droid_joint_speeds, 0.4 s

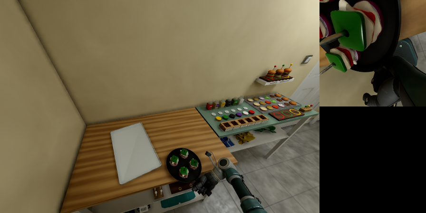R joints -3 32 6 68 82 -100 45, 321 -249 881, -32 95 4, 18 10 -98, 0, tips 15 19 124, 19 30 84, 5 33 72, -8 30 67, -18 28 63. Torso joints 881. Base. Head -14 37. Camera 138 -28 1616, 77 -19 -61, -25 -97 0

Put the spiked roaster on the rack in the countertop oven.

[-0.08, -0.01, 0.09, 0.07, 0.07, 0.05, -0.15, 1.00, 0.000, 0.000, 0.000, 0.000, 0.003, -0.013, 0.000, 0.011, -0.010, -0.001, 0.007, -0.004, 0.000, 0.000, 0.000, 0.000, 0.000, 0.000, 0.000, 0.00, 0.00]
